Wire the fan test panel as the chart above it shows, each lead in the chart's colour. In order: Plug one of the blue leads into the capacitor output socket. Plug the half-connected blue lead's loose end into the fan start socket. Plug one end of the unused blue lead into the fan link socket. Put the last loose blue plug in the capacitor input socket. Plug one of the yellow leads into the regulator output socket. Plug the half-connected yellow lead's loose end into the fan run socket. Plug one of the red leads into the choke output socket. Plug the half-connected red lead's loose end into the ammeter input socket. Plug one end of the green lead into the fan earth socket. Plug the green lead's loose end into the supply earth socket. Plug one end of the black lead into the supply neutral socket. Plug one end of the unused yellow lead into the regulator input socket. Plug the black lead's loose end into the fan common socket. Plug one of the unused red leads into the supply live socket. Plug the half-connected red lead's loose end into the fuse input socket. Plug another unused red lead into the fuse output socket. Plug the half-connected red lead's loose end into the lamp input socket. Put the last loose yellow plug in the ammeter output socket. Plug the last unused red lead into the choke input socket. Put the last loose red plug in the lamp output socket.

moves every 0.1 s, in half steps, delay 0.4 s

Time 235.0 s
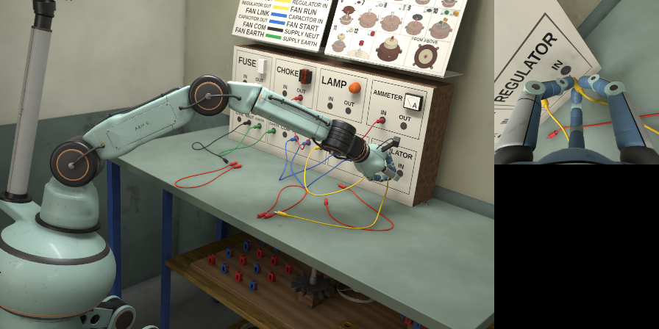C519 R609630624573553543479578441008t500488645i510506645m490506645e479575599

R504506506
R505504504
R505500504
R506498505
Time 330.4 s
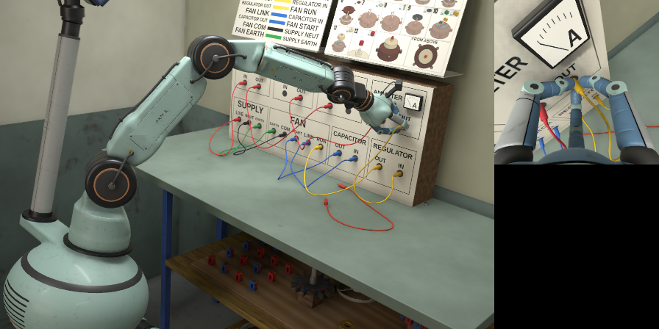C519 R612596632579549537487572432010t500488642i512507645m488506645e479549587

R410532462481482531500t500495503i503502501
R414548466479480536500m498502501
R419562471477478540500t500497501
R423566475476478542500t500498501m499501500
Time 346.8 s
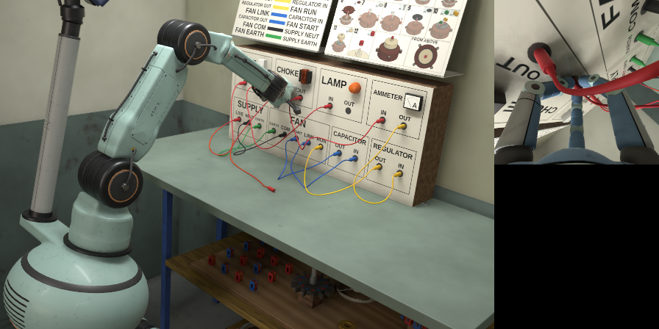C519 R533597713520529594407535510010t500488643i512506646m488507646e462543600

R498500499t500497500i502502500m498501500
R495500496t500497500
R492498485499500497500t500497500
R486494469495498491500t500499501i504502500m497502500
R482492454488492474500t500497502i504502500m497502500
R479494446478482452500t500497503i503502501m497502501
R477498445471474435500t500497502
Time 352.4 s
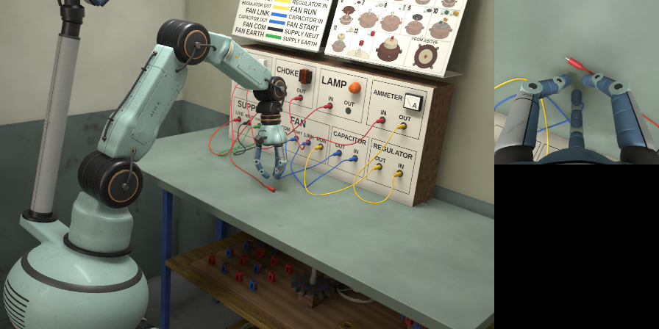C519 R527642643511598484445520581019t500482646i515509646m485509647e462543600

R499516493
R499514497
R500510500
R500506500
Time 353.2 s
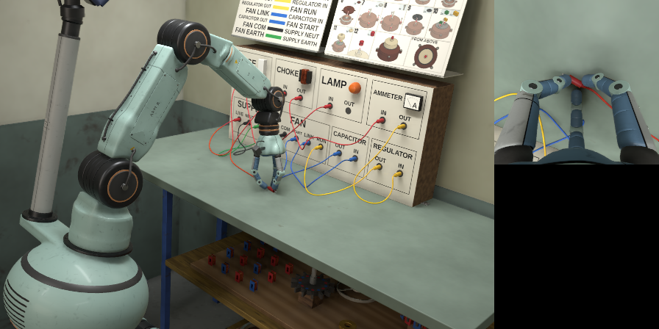C519 R525649638510598484444519581019t500482646i515509646m485509647e462543599

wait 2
R501504498
R502504496
R503506495
hold
R502506496t500498501
hold
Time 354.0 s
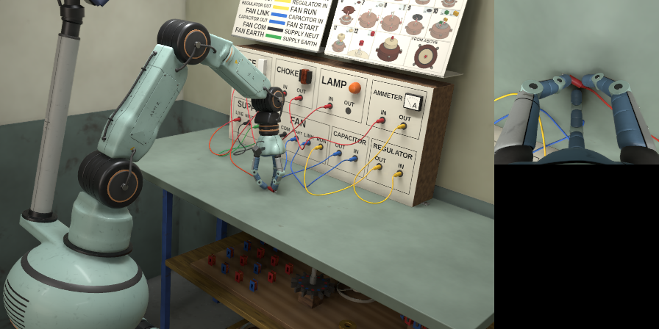C519 R525649638511598484445520581019t500483646i515509646m485509647e462543599

R501506498
hold
R500506500500500500500
hold
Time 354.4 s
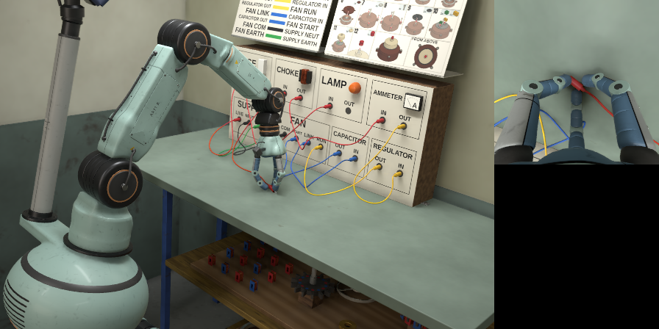C519 R526649637511598484444520581019t500482646i515509646m485509647e462543598

hold
R501506498496500498500i497498501m505497500
R501506498494500495500t500499500
R501508498495500497500t500499500i496497500m505497499
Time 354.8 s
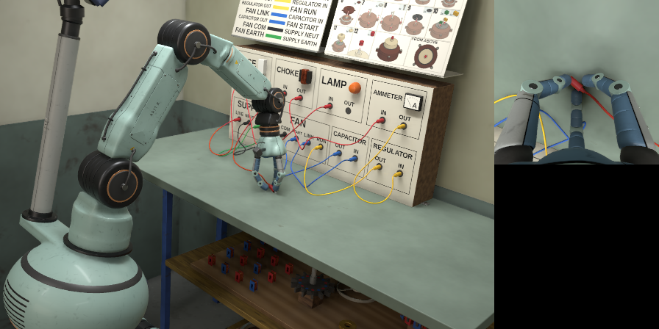C519 R526649637511598483445520581019t500482646i515509646m485509647e462543598

Ri495497499m506497499
Ri498499499m502499499
R501506498t500504498i493497496m507496496
R501502498t500506498i492496495m509496495
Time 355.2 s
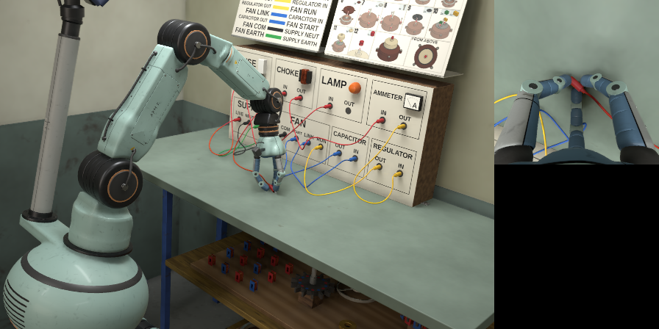C519 R526649637513597481445523580015t500482646i513507647m488507647e462543599

R501496498t500506498i491495495m510495495
R501488498t500506498i490495495m510494494
R500482500t500506498i489495495m511494494
R500476500t500505498i488495494m512495493
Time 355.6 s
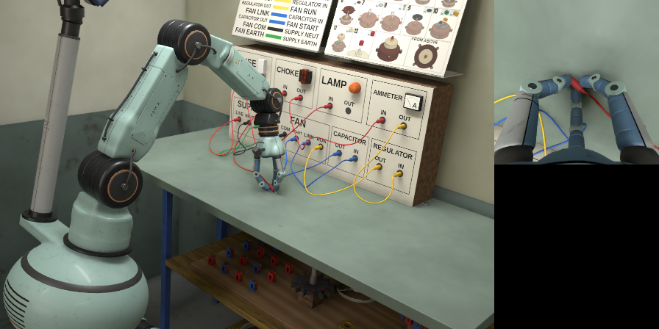C519 R526649637513597480445524580012t500483645i512506646m489506647e462543599

R500474500t500505498i487495494m514495493
R500484500t500506497i486495492m515495492
R500494500t500507497i486494492
hold
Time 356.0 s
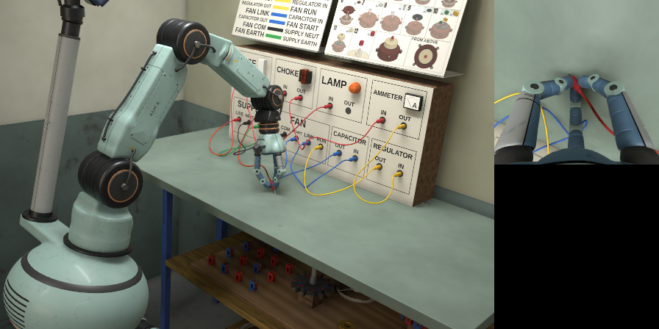C519 R526647637513597480445524580008t500486645i511505646m490504646e462543599

R500500500i486495492
Rt500506497m516495492
R502496501498498499500i484494491m517495491
R507476503496496498500t500507496m517495490
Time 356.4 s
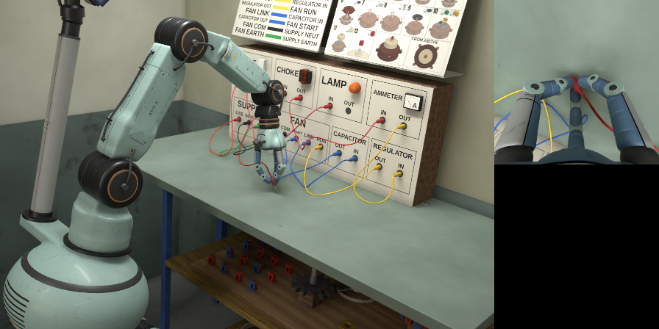C519 R526643637513597480445524580007t500487645i510505646m490504646e461542598

R516454508492486494500
R529436514477466487500
R538430518465450481500
R539434520460442477500t500506497i483495490
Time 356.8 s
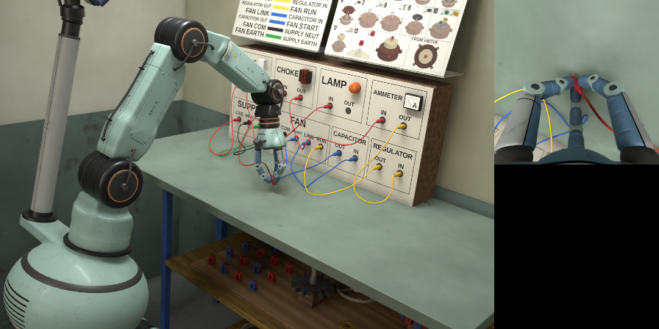C519 R526643637513597479444525579007t500487645i510505646m490504646e461542598

R539440520457436473500
R538444518455434474500
R538450518456436475500m518496490
R538454518457436473500
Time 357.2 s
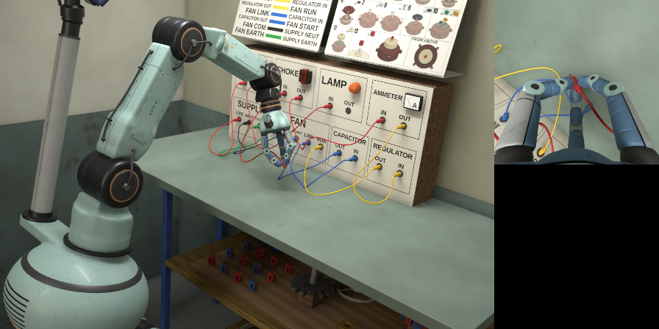C519 R534629640530590468429544555007t500487644i510505646m490504646e459542599

R536456517457436473500
R538456518457434473500
R541458517456434475500
R544458519456436475500
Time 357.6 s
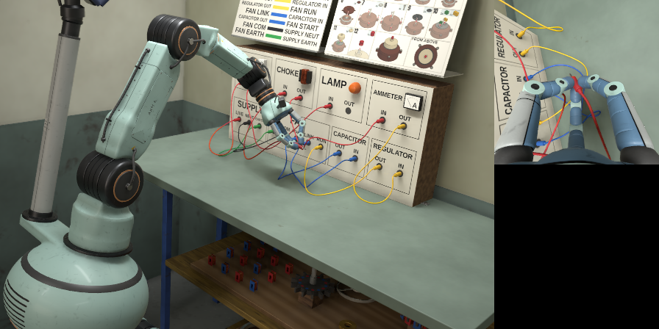C519 R543616643563570465425567500007t500488644i510505646m490504646e456541601

R548460520457438473500
R551462524459438474500t500505498
R555464528460438477500t500508496i485492490m516492490
R560472532464444479500
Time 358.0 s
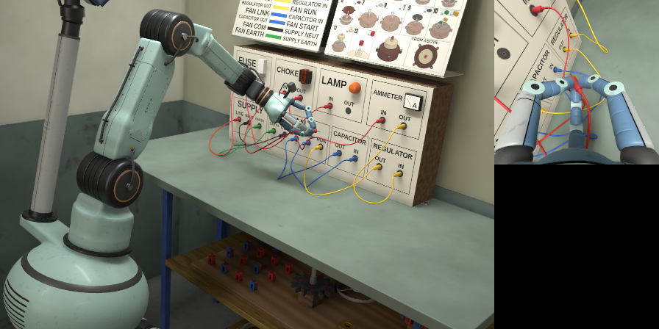C519 R552606648587547483452569445007t500488644i510505646m490504646e452538596

R558482536471454482500i484492491
R546492533481470489500
R530498521492486494500
R515500511
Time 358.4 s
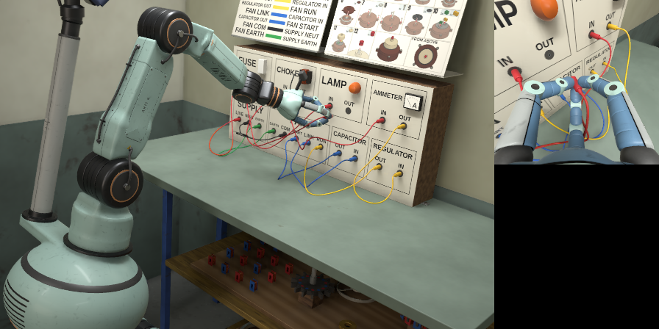C519 R564598655595530514496551414007t500488644i510504645m490504646e452536592

hold
hold
R507500503500494500500
R515500509500490500500
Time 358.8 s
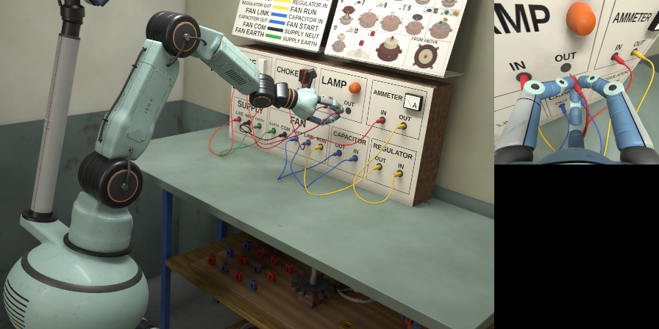C519 R572596661593525528516540410007t500487644i510504646m490503646e456538593

R514502509
R508502506
R505504504
R505504503
